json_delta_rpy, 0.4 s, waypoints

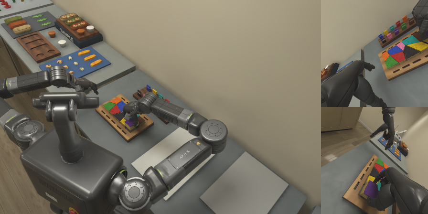R 395 40 83, 0 -1 -100, 27 96 0, 27, tips 15 18 124, 15 75 126, 6 45 63, -11 43 56, -22 41 51. L 393 300 113, 0 0 -100, -98 18 0, 96, tips 15 12 123, 24 -104 125, 6 -106 125, -10 -40 66, -22 -39 59. Base. Camera -225 -393 986, 63 28 -73, 47 -88 6

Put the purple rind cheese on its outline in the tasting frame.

{"right": {"position": {"x": 0.5, "y": 0.0, "z": -2.0}, "rotation": {"roll": 1.0, "pitch": 0.2, "yaw": 0.0}, "grip": 0.12, "thumb": {"thumb_x": 1.1, "thumb_y": 10.7, "thumb_z": -2.0}, "index": {"index_x": 0.2, "index_y": -10.3, "index_z": -2.2}, "middle": {"middle_x": 0.0, "middle_y": 0.0, "middle_z": -0.1}, "ring": {"ring_x": -0.2, "ring_y": 0.3, "ring_z": -0.4}, "little": {"little_x": 0.8, "little_y": -0.9, "little_z": 0.7}}, "left": {"position": {"x": -0.3, "y": -0.9, "z": -1.2}, "rotation": {"roll": 0.1, "pitch": -0.1, "yaw": 0.0}, "grip": 0.82, "thumb": {"thumb_x": -0.1, "thumb_y": -16.2, "thumb_z": 1.1}, "index": {"index_x": -0.1, "index_y": 11.9, "index_z": 0.3}, "middle": {"middle_x": 0.0, "middle_y": 12.2, "middle_z": 0.0}, "ring": {"ring_x": 0.0, "ring_y": -0.1, "ring_z": -0.1}, "little": {"little_x": 0.5, "little_y": -0.3, "little_z": 0.1}}, "base": {"forward": -0.1, "left": -0.1, "turn_left": 0.0}}
